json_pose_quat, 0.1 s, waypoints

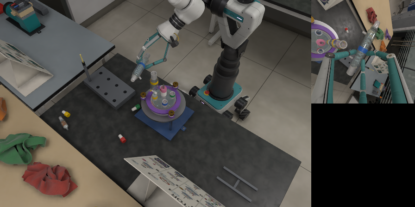R 657 -58 388, 64 -28 -71, 30 -77 57, 31, tips 0 -31 201, 16 8 199, -15 8 199. Base. Camera 1086 528 1130, -37 -43 -82, -74 67 -2
{"arm": {"position": [0.657, -0.058, 0.388], "rotation": [0.237, 0.893, 0.244, 0.294], "gripper": 0.031, "thumb": [0.000, -0.031, 0.201], "index": [0.016, 0.008, 0.199], "middle": [-0.015, 0.008, 0.199]}, "base": [0.000, 0.000, 0.000]}

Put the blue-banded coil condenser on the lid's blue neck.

{"arm": {"position": [0.643, -0.011, 0.403], "rotation": [0.416, 0.671, 0.565, 0.238], "gripper": 0.016, "thumb": [0.000, -0.018, 0.199], "index": [0.014, -0.001, 0.197], "middle": [-0.014, -0.001, 0.197]}, "base": [-0.001, -0.001, 0.000]}
